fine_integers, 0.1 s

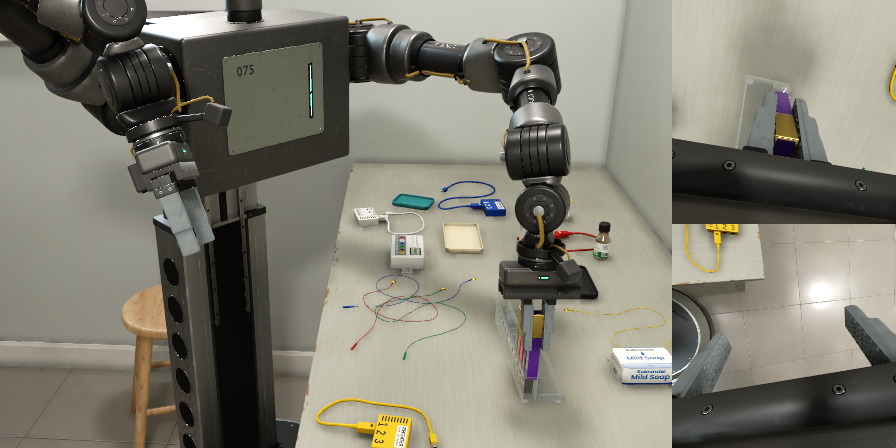R 419 -348 1122, 43 6 -90, 73 -62 30, 110. L 641 85 893, 14 -13 -98, -68 -73 0, 15. Camera 1172 -783 1500, -69 61 -39, 67 75 -1
41885,-34785,112211,26290,13034,6390,11000,64118,8517,89289,28469,-11248,2681,1536

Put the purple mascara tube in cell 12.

41877,-34778,112212,26297,13015,6388,11000,64131,8505,88572,28466,-11255,2688,39
